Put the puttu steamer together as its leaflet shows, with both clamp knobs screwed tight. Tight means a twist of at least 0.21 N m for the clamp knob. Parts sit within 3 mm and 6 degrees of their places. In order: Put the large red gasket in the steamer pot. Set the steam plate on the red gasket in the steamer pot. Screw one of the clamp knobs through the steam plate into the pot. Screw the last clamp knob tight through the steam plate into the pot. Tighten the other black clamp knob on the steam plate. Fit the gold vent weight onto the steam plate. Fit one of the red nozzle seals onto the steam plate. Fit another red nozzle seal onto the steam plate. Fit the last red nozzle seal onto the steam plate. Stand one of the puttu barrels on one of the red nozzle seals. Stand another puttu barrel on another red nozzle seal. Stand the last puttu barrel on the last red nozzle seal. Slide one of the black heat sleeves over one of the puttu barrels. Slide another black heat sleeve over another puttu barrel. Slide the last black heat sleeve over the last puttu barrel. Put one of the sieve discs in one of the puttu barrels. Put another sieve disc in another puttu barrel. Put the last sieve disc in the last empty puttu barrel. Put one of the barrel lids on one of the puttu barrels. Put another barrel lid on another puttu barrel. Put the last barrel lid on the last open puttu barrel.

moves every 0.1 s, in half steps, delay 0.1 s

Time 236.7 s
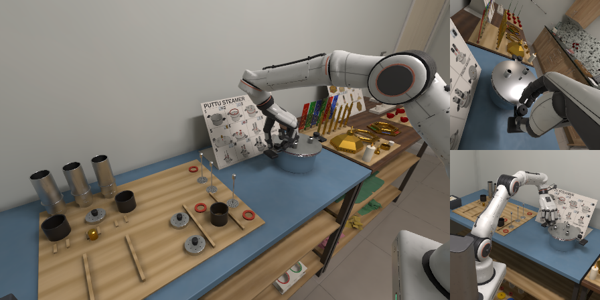C530 R555614452500600499598501518036t521538676i534594678m509595678r486559591l469556582e591527369

R502496494502412500500r500499502
R502496496502408500500r500499502l500499502
R502496496502406502500
R504496496502408502500
R504496496502410502500l501500500
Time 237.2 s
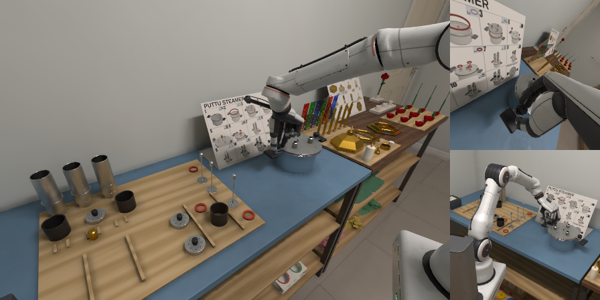C530 R555614451500600499551501586036t521538676i534594678m509595678r486557594l469555584e605508353

R504498496502416502500
R504498498502424502500
R504496498500438504500
R504496500500452504500
R504496500502458504500
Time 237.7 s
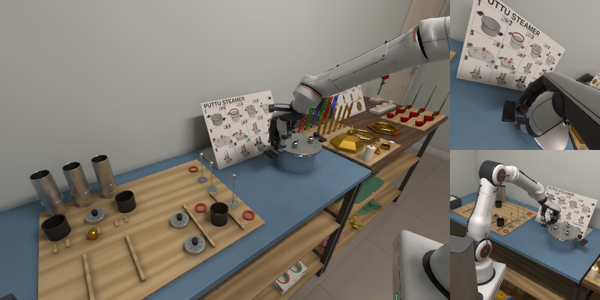C530 R555614451501600499483501598036t521538676i534594678m509595678r486557594l470555584e618501345

R504498500502462502500
R504498500500466502500
R502498500500468502500
R502498500500470502500
R504498500500470502500
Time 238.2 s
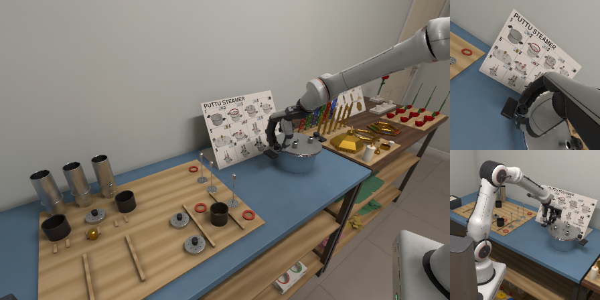C530 R555614451501600500450501587036t521538676i534594678m509595678r486557594l470555584e621500345

R502498500500468502500
R502498500498466502500
R502498500498464502500
R502498500498460502500
R500498500500454502500
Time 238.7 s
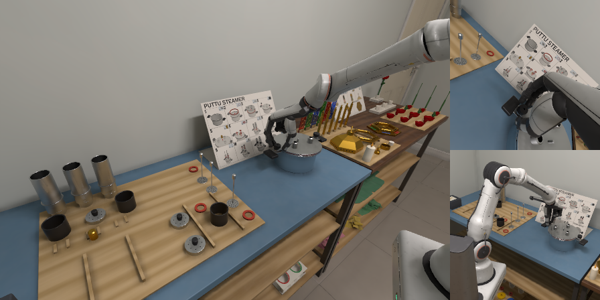C530 R555614451501600500425501566036t521538676i534594678m509595678r486557594l470555584e623501349

R500498500500450502500
R502498500498440502500
R502500500498428502500
R502500502498422502500
R500498500496416500500
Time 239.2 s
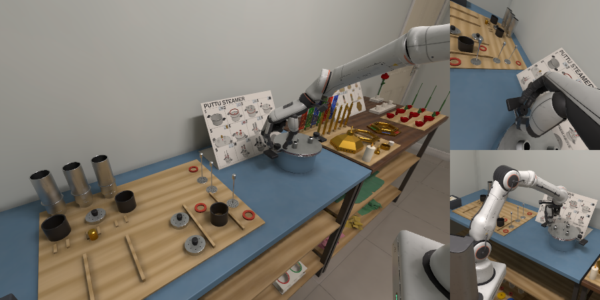C530 R555614451501600501401501514036t521538676i534594678m509595678r486557594l470555584e622506360

R502498500496412500500
R502500500496416500500
R502500500496428500500
R500500500496458498500
R500500498496486498500
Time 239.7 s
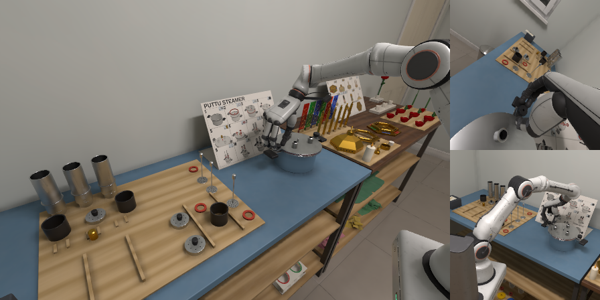C530 R555614452500600501417500444036t521538676i534594678m509595678r486557594l470555584e615522379

hold
hold
Rt500502500i499499500m500497499
Rt500504500i499496500m500494499
R502498498t500504500m500495500
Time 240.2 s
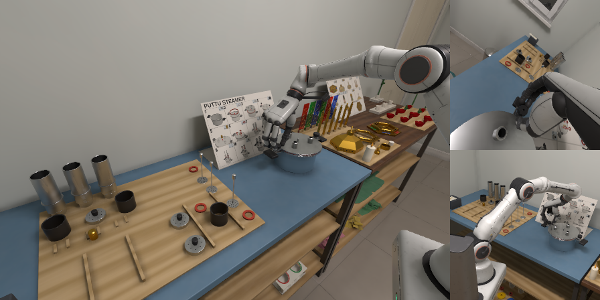C530 R555614452500600500418500442034t521539676i534594678m509594678r486557594l470555584e614525381

Rt500504500i500496500m500496500
Rt500504500i500496500m500496500
Ri500496500
Rt500504500
Rt501505499m500498499r500500499
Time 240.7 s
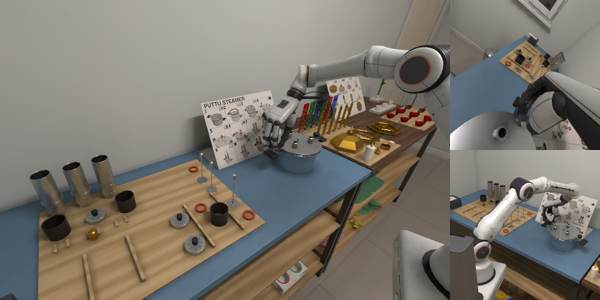C530 R555614452501600500418500442022t521544676i533587678m509587678r486557594l470555584e614525381

Rt501511497i499496499m500495498r500500496l501500496
Rt501508497i500497499m500496498
R500498498500502500500t501508498r500500496l501501496
R500498496500520500500t501509497m500495498r500500496l501501496
R502498496500546500500t501511497i499496499r500501496
R502496496502568500500t501512496i499496498m499495498r500501496l500501497
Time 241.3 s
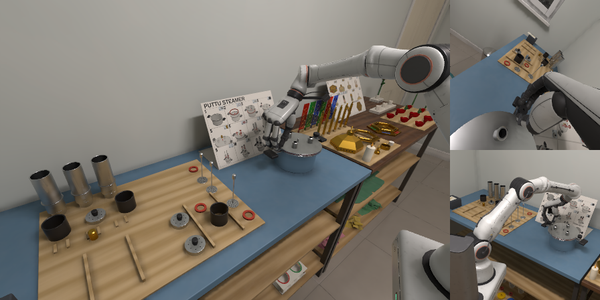C530 R555614452501600499415500448019t522546676i534586677m509586677r486557588l470556579e615523380

R502496496502582500500t501514496i499495498m499493498r500501496l500501497
R502498496502590502500t502516495i499494498m499492497r500501496l500501497
R502498496504590502500t502519494i499492497m500491496r500501496l500501497
R502496496504582500500l500501497
R500496496504572500500t502520494i498491497m500490496r499502498l500501498
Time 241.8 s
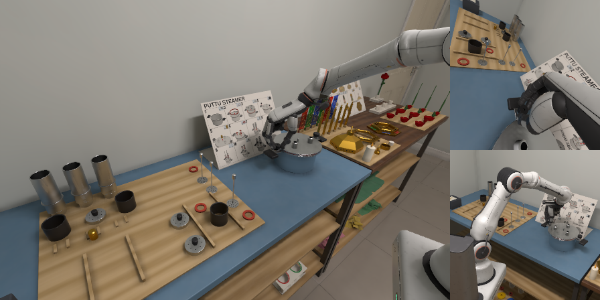C530 R555614452501600498402501521017t522548675i534586677m508586677r486558582l469558574e621508362

R500496496504562500500r499502498l500501499
R502498496504554500500
R500498496504546500500r500502499
R500498496502540498500t501518494r500501499
R502498498502534498500
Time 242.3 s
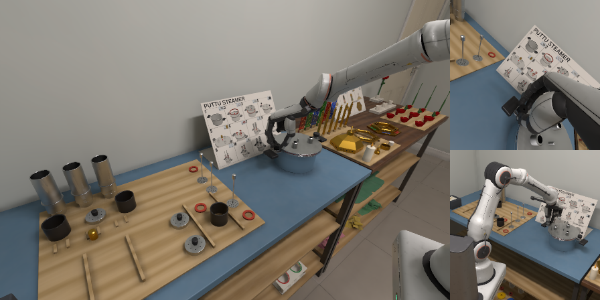C530 R555614451499600499429500570017t522548675i533586677m509586677r486560580l469559572e623501350

R502498498502530498500t501516495i499491498m500491497
R502498498502530498500
R500498498502528498500t500515496
R500498496500530500500t500514496i498493498
R502498496500530500500t500513496m500492497
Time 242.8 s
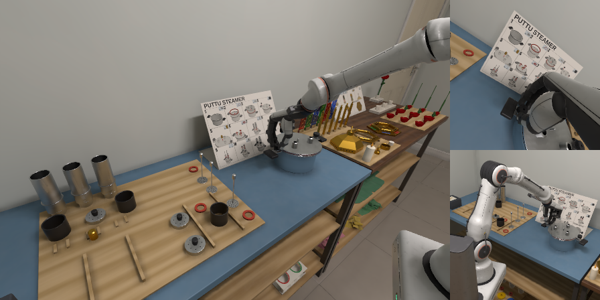C530 R555614451500600499453500588017t522548676i534586677m509586677r486561579l469559572e621500346

R502498498500534498500t501511496i498495498m500493497
R502498498500538498500t501509497i499495498
R500500498500546498500m499494498
R500498498500556498500t500511497
R500498498500566498500t501515496i499493498m499492497
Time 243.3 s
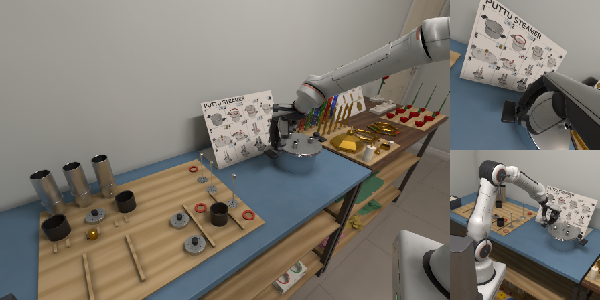C530 R555614451499600499486501599018t522547676i534586677m509586677r486561579l469559572e618501345

R500498500500580498500
R500498500500590498500i498492498m500491497
R500498500500592498500m500492497
R500498500498592498500t500514496i499494498m500493497
R500498500498592498500t500512497i499495499m500494498
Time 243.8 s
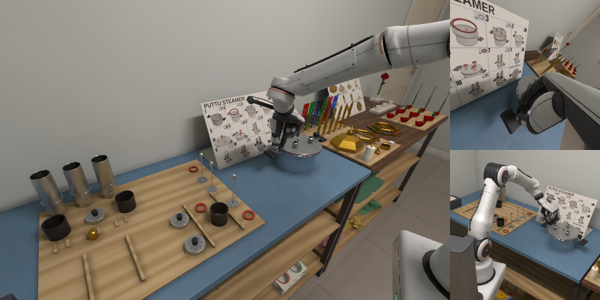C530 R554614451499600501559500581017t522547676i533585677m508585677r486561579l469559572e605508352

R500498500496592498500t500510497i499496499m500495498
R500498500496588498500i499497499m500496498
R500498500498584500500t501507498i499498499m500497498
R500498498498574500500
R500498500496564502500
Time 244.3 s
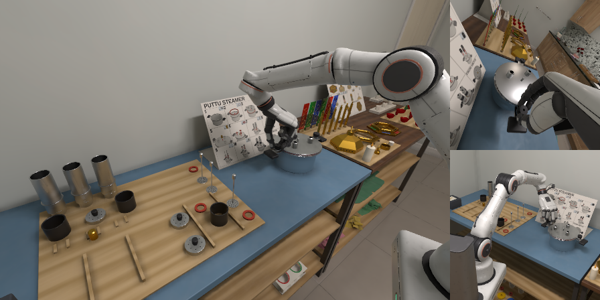C530 R554614452500600502600499509018t520546676i533585678m508586678r486561579l469559572e591527368

R500498498496540502500t501509498i500497499m500495498
R500498498t501510498i499495499m500494498
Rt502509498i499496499
Rt501506498i499497499m500495498
Rt501505499m500496499
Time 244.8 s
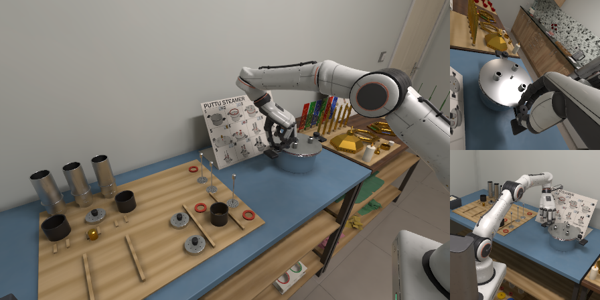C530 R554614452501600500598500478018t521547676i533586678m508586678r486561579l469559572e588537376

Rt500504499i500498499
hold
Rr500500501
Rl501500501
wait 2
Rt500502499i499498500m500498499
Rt500501500i500499500m500499500l500500499
Rt500499500i500501500m500501500
Rt500498500i500502500m500502500
Rt500498500i500503500m500502500
Rt500497500i500503500m500503500
